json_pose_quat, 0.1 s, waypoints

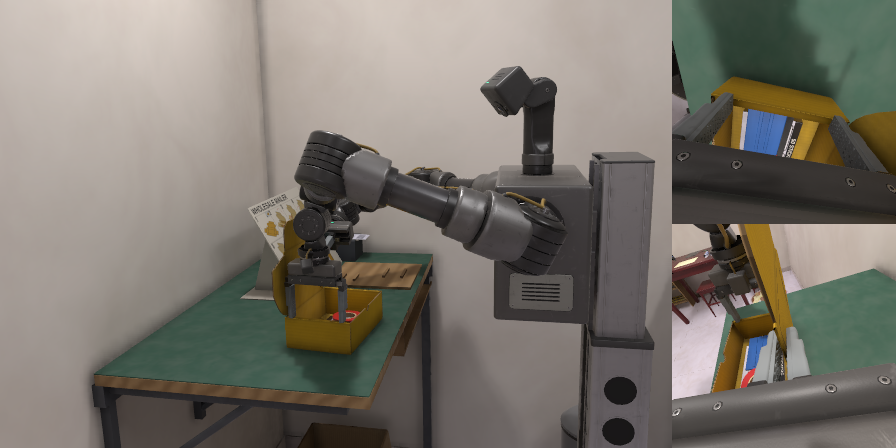R 566 -69 177, 9 95 -31, 100 -9 0, 8. L 512 132 86, 0 0 -100, 99 -10 0, 110. Base. Camera 97 1395 553, 27 -94 -20, -96 -27 -4
{"right": {"position": [0.566, -0.069, 0.177], "rotation": [0.394, -0.597, -0.547, -0.434], "gripper": 0.008}, "left": {"position": [0.512, 0.132, 0.086], "rotation": [0.001, -0.742, -0.670, -0.001], "gripper": 0.110}, "base": [0.000, 0.000, 0.000]}

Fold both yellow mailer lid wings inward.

{"right": {"position": [0.571, -0.068, 0.172], "rotation": [0.395, -0.598, -0.546, -0.434], "gripper": 0.005}, "left": {"position": [0.512, 0.132, 0.076], "rotation": [0.001, -0.740, -0.672, 0.000]}, "base": [0.000, 0.000, 0.001]}
